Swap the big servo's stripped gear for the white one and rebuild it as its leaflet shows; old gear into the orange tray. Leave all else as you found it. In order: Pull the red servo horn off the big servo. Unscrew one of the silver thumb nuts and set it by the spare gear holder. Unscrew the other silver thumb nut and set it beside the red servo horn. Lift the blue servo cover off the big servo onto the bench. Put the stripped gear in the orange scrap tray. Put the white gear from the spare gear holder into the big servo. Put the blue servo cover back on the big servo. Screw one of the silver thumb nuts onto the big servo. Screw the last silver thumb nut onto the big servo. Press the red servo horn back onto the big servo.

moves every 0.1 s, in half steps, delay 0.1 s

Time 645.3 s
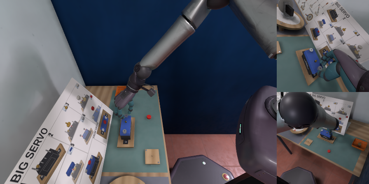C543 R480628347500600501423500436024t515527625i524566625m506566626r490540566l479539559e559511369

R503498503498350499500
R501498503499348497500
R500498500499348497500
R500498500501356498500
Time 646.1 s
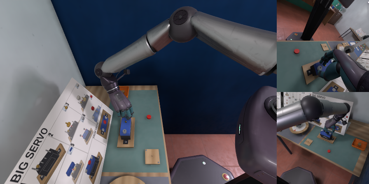C543 R481628347500600500568500426024t515527625i524566625m506566626r490540566l479539559e534530355

R502510501
hold
hold
hold
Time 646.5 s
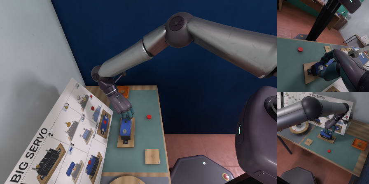C543 R481630347501600499574499433024t515527625i524566625m506566626r490540566l479539559e531533353

R502500501t500507500i500495500m500494500
R502502501
Rt500507500i500495500m500494500
Rt500501500i500494500m500494500
Rt500501499i500495500m500499499
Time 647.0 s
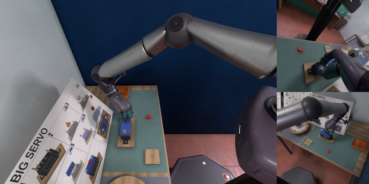C543 R480630347501600499574499433014t515532625i524561626m506560626r490540566l479539559e531533353

R503500499502504501500i500494500
R502500501502520501500t500507498i499498499m500497498
R502500501500544500500t501514496i498495498m499492498r500500498l500500499
R502500501499582502500t502522493i498492496m499490496r500500497l500500497
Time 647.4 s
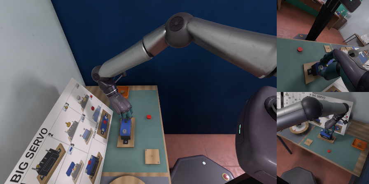C543 R480630347501600500572499431012t515531625i525557626m507559625r490540566l479539559e532533353

R502500501499616502500t502520493m499490496l501500497
R502498501499640502500t502517495m500492497r500500497
R503498499500650500500t503519494i498492497m500491496r499500497l501501498
R503498499499652502500t504520493i497491497m500490496l500500498
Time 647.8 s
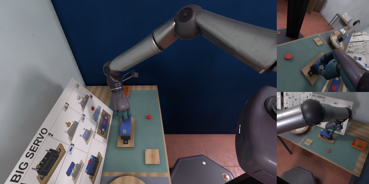C543 R480631347500600500523500403009t514534624i525557625m506558625r491540562l479539556e542529363

R503498499499654502500t504521492i497490496r500500497l500500498
R503498499499654502500l500500498
R503498499497654501500r500501497l500501498
R501498498497652501500
